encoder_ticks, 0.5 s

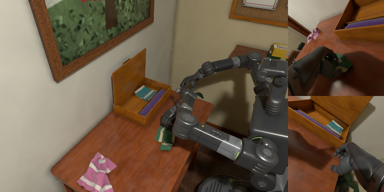R joints 129 68 -122 112 77 -50 52, 530 -298 86, 0 17 -99, 100 0 0, 33, tips 15 23 124, 21 71 125, 4 71 125, -12 71 121, -28 73 109. L joints 108 5 -103 87 71 -101 129, 534 6 39, 0 -1 -100, -67 -74 1, 32, tips 15 -23 124, 21 -70 125, 4 -70 125, -12 -70 122, -28 -73 110. Torso joints 181. Camera 237 894 982, 37 -69 -62, -88 -47 0
3520,2825,666,3318,2926,1475,2641,33,15,23,124,21,71,125,4,71,125,-12,71,121,-28,73,109,3276,2102,872,3039,2851,900,3512,32,15,-23,124,21,-70,125,4,-70,125,-12,-70,122,-28,-73,110,181

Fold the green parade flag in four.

3520,2825,666,3318,2926,1475,2641,33,15,23,124,21,71,125,4,71,125,-12,71,121,-27,73,109,3273,2092,873,3024,2850,901,3506,32,15,-23,124,21,-70,125,4,-71,125,-12,-70,122,-27,-73,110,181
